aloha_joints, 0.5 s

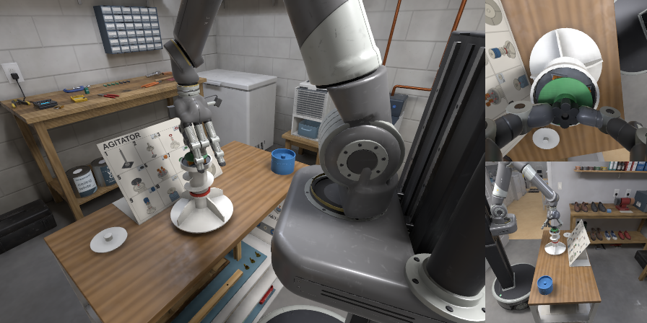R joints -7 19 -32 118 -1 54 167, 485 -167 258, 0 0 -100, -82 57 0, 23, tips 0 -25 157, 30 108 170, 0 21 159, -30 94 176. Torso joints 796. Base. Camera 104 422 605, 31 -81 -49, -94 -35 -1
[-0.114, 0.330, -0.558, 2.060, -0.010, 0.947, 2.908, 0.15, 0.000, -0.025, 0.157, 0.030, 0.108, 0.170, 0.000, 0.021, 0.159, -0.030, 0.094, 0.176, 0.796, 0.000, 0.000, 0.000]

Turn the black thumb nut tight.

[-0.113, 0.328, -0.556, 2.058, -0.014, 0.950, 2.899, 0.21, 0.000, -0.031, 0.158, 0.030, 0.109, 0.170, 0.000, 0.026, 0.160, -0.030, 0.095, 0.176, 0.797, 0.000, 0.000, -0.001]
